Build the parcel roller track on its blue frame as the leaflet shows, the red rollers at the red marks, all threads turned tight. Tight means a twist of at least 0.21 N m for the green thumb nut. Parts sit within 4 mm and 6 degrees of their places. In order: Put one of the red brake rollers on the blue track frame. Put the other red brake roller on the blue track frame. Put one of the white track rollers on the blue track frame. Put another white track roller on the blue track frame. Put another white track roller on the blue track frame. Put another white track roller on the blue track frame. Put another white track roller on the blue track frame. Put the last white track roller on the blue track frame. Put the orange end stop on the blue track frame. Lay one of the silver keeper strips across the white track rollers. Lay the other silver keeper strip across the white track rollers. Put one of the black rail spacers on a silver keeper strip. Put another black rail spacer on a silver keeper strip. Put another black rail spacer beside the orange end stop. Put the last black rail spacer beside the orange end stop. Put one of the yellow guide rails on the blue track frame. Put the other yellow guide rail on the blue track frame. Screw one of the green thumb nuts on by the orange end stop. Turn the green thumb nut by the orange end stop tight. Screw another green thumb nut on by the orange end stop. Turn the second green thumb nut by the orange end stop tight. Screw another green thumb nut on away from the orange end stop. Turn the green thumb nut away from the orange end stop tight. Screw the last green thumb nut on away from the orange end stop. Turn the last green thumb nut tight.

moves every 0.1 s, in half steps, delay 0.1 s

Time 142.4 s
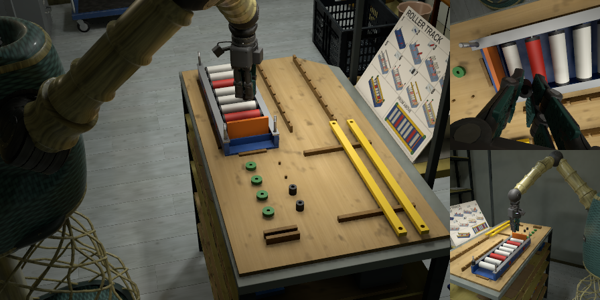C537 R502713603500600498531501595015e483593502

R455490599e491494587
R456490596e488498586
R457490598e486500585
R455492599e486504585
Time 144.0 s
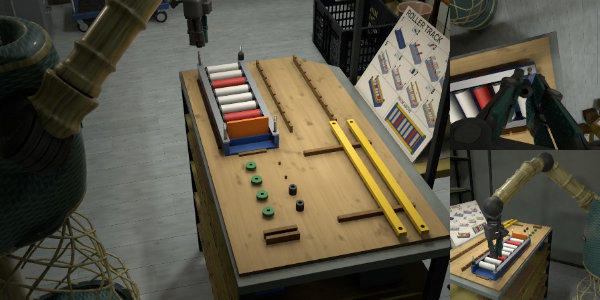C537 R467713681501600498531501595015e467604571

R497518503
R499512498
R500504500
hold
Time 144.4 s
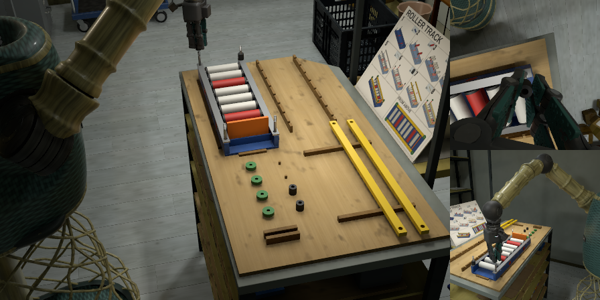C537 R466717682501600499531501595015e466606574

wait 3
R499500498
R501500497
hold
R500500500
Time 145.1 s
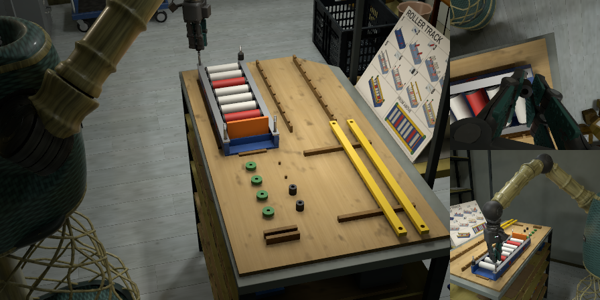C537 R466717682501600499531501595015e467606574

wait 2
R500500500
hold
R500502500
R500504500
R500506500
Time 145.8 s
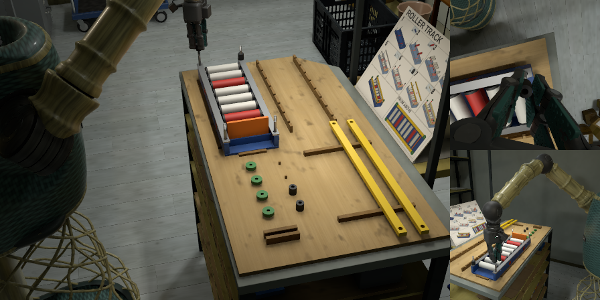C537 R466717682501600499531501595015e467606574

R500508500
R500510500
R500510500
R500512500
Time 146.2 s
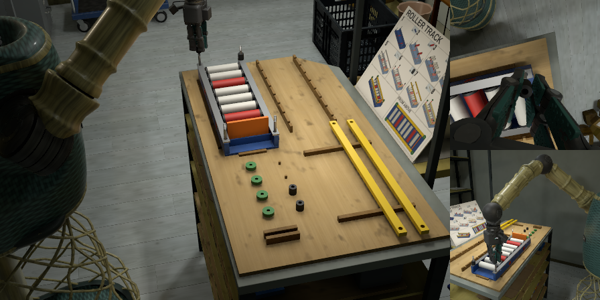C537 R466719682501600499531501595015e467607575

R500512500
R500512500
R500510500
R500508500
